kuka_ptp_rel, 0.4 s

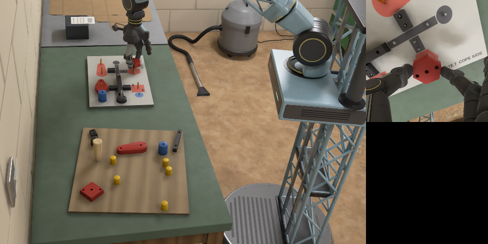R joints 11 53 -21 91 26 42 63, 720 -318 932, -1 0 -100, -31 -95 0, 48, tips 0 -37 176, 30 110 169, 0 34 178, -30 99 174. Torso joints 620. Base. Camera 540 1535 2031, -3 -79 -61, -100 -3 9

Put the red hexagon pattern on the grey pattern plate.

PTP_REL {A1 0.25, A2 1.01, A3 0.39, A4 -0.19, A5 0.35, A6 -0.84, A7 -0.22}
GRIP(33.6)
SET_index({index_x 0.0, index_y -4.7, index_z 2.7})
SET_ring({ring_x 0.0, ring_y -2.2, ring_z 0.8})
